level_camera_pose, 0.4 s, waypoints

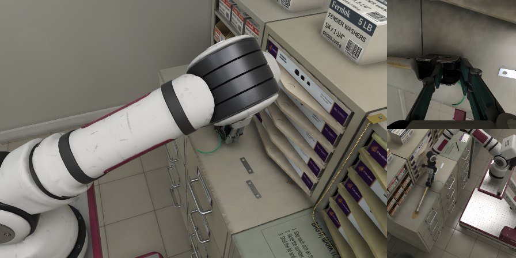R 111 674 649, -7 96 26, 41 27 -87, 33. Camera 710, -1 71 70, 100 1 0
R528669412493596526541527413033

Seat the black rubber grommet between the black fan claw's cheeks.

R528670413493596526541527413028
